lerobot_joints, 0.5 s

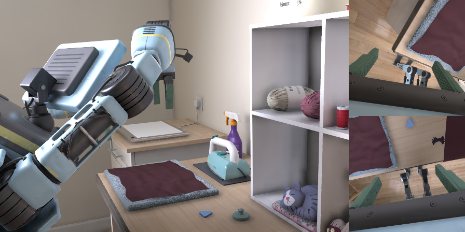R joints 164 0 -85 52 -62 115 -120, 517 2 368, 0 0 -100, 0 -100 0, 110. L joints 90 94 -37 86 112 -100 18, 418 580 139, 11 -33 -94, 33 -88 35, 110. Torso joints 235. Camera 161 -1067 523, 34 92 -17, 94 -35 -4
{"right_j1.pos": 164.1, "right_j2.pos": -0.4, "right_j3.pos": -84.7, "right_j4.pos": 51.5, "right_j5.pos": -61.9, "right_j6.pos": 115.3, "right_j7.pos": -119.9, "right_grip.pos": 100, "left_j1.pos": 89.5, "left_j2.pos": 94.1, "left_j3.pos": -37.3, "left_j4.pos": 86.3, "left_j5.pos": 111.8, "left_j6.pos": -100.1, "left_j7.pos": 18.3, "left_grip.pos": 100, "t1.pos": 234.6}

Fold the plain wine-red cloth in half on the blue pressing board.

{"right_j1.pos": 164.2, "right_j2.pos": -0.5, "right_j3.pos": -84.6, "right_j4.pos": 51.2, "right_j5.pos": -62.0, "right_j6.pos": 115.5, "right_j7.pos": -120.1, "right_grip.pos": 100, "left_j1.pos": 110.7, "left_j2.pos": 82.6, "left_j3.pos": -60.7, "left_j4.pos": 83.4, "left_j5.pos": 105.8, "left_j6.pos": -99.5, "left_j7.pos": 16.9, "left_grip.pos": 100, "t1.pos": 233.7}
